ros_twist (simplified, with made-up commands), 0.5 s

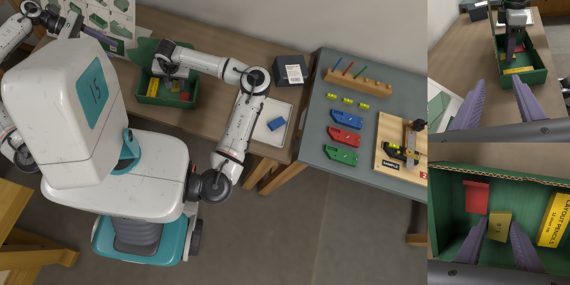R 481 -26 23, 18 1 -98, -3 100 0, 41. L 513 210 147, 2 -86 -50, -100 -2 0, 46. Base. Camera -96 -227 929, 37 1 -93, 15 -99 5

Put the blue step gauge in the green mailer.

right_twist: {linear: {x: -0.037, y: -0.029, z: 0.156}, angular: {x: 0.01, y: 0.03, z: -0.02}}
right_gripper: {position: 0.041}
left_twist: {linear: {x: 0.000, y: 0.000, z: 0.000}, angular: {x: 0.00, y: 0.00, z: 0.00}}
left_gripper: {position: 0.046}
cmd_vel: {linear: {x: 0.000, y: 0.000}, angular: {z: 0.000}}
